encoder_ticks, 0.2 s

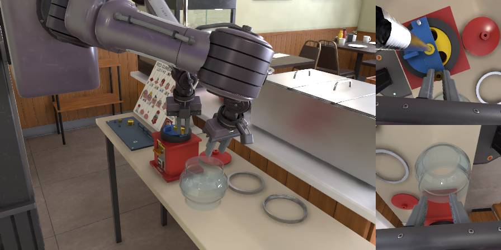R joints 69 61 -90 108 -59 3 43, 426 -170 188, 0 42 -91, -100 0 0, 37. L joints 102 -4 -128 94 -64 5 71, 426 23 179, 10 22 -97, 91 -41 0, 14. Torso joints 876. Base. Camera -65 -845 618, 47 79 -39, 86 -50 1
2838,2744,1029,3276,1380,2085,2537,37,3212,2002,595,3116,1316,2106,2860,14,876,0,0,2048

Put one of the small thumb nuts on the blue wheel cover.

2839,2744,1029,3275,1380,2086,2537,37,3210,2001,594,3115,1316,2106,2859,29,876,0,0,2048
